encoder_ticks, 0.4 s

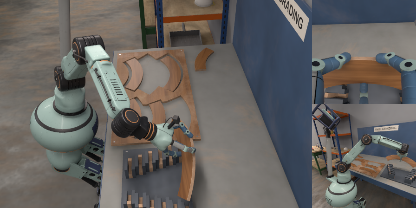R joints 64 33 74 70 65 26, 454 -501 202, 81 8 -59, -25 -85 -47, 63, tips 0 -36 146, 28 17 146, -44 25 147. Torso joints 180. Base. Camera 349 -1342 1115, 0 76 -65, 100 -4 -5
2779,2428,2887,2841,2784,2343,63,0,-36,146,28,17,146,-44,25,147,180,0,0,2048

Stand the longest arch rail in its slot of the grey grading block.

2818,2431,3009,3084,2837,2091,48,-1,-30,144,19,18,143,-22,13,142,180,0,0,2048
